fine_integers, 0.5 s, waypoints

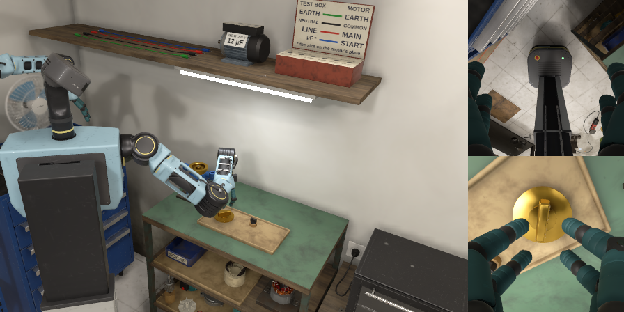R 250 -556 89, 0 0 -100, 97 25 0, 30, tips 19 -23 131, 19 23 131, -19 23 131, -19 -23 131. L 473 42 416, 0 0 -100, 0 -100 0, 112, tips 19 66 131, 19 -66 131, -19 -66 131, -19 66 131. Base. Camera -1115 -223 1038, 86 -23 -46, -24 -97 4
24990,-55641,8932,19182,24852,37,2989,1855,-2331,13098,1857,2278,13108,-1857,2255,13076,-1857,-2290,13105,47283,4152,41612,31408,10,-9,11170,1857,6610,13104,1857,-6607,13105,-1857,-6607,13104,-1857,6613,13102,0,0,0

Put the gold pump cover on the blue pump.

24495,-55669,4085,20972,23400,-39,3018,1855,-2324,13097,1857,2287,13103,-1857,2285,13059,-1857,-2247,13089,47272,4165,41621,31422,9,5,11170,1857,6610,13104,1857,-6607,13105,-1857,-6608,13104,-1857,6613,13102,-8,-6,1
